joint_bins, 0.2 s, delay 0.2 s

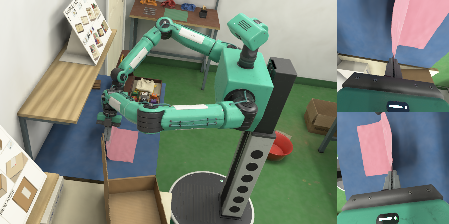R joints 102 17 -129 81 -53 41 -48, 659 -28 894, 1 37 -93, 100 1 2, 2. L joints 95 24 -114 84 85 -87 -29, 654 190 908, 2 38 -93, -100 0 -2, 2. Torso joints 650. Base. Camera 417 1350 2007, -3 -79 -61, -99 -6 13

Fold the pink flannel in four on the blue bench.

134 128 121 145 97 113 162 7 129 135 125 146 115 135 141 7 128 128 128 128
